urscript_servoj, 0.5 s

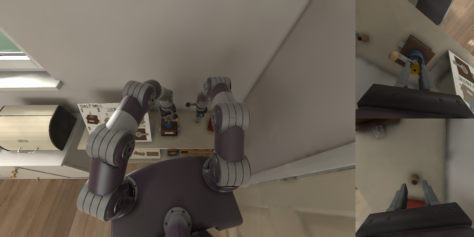R joints 10 54 36 64 0 25 91, 490 -268 867, 1 0 -100, 98 -19 1, 40. L joints -30 48 26 69 0 37 42, 469 -43 959, -1 1 -100, -21 98 1, 26. Torso joints 841. Camera 10 -15 1701, 51 -10 -85, -20 -98 0
servoj([0.1807, 0.9441, 0.6349, 1.1208, 0.0023, 0.4343, 1.5801]) # right
rq_move(148) # right
servoj([-0.5166, 0.8415, 0.4517, 1.2085, -0.0016, 0.6499, 0.7298]) # left
rq_move(185) # left
set_torso([0.841])

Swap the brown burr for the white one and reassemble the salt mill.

servoj([0.1803, 0.9459, 0.6338, 1.1190, 0.0019, 0.4358, 1.5809]) # right
servoj([-0.5139, 0.8419, 0.4532, 1.2054, 0.0023, 0.6470, -0.4052]) # left
rq_move(254) # left
